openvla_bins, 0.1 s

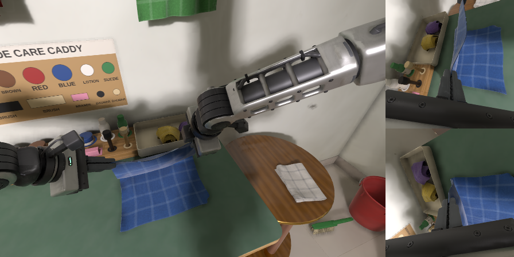R 4 39 521, -19 36 92, 27 91 -30, 2. L -208 88 462, 47 15 87, 28 91 -30, 2. Base. Head -10 37. Camera 1265, 0 -80 -60

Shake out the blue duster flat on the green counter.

130 136 126 128 128 128 7 130 136 126 129 128 128 7 128 128 128 128 128
